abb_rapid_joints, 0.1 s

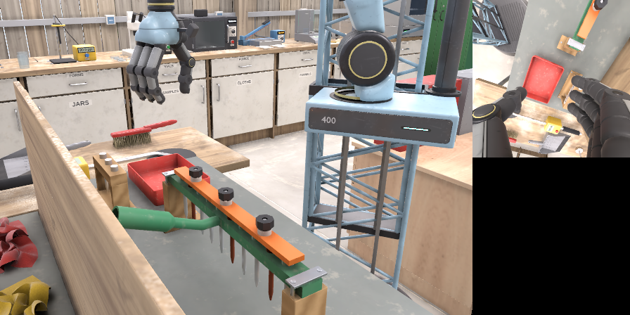R joints 75 11 25 120 -6 50 -32, 367 -408 288, 0 0 -100, 96 -27 0, 82, tips 0 -59 176, 30 46 178, 0 46 178, -30 46 178. Torso joints 523. Camera 1210 144 495, -85 -38 -36, -40 92 -1
MoveAbsJ [75.3,10.7,24.6,120.0,-5.8,50.0,-32.0], vmax, fine, tool0;
g_MoveTo 81.9;
Set_thumb [0.0,-59.4,176.0];
Set_index [30.3,45.8,178.0];
Set_middle [0.0,45.8,178.0];
Set_ring [-30.3,45.8,178.0];
Set_torso [523.0];

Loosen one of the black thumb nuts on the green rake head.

MoveAbsJ [70.9,10.7,22.5,120.6,-5.4,49.4,-11.4], vmax, fine, tool0;
g_MoveTo 61.7;
Set_thumb [0.0,-49.4,176.0];
Set_index [30.3,33.8,178.0];
Set_middle [0.0,33.8,178.0];
Set_ring [-30.3,33.8,178.0];
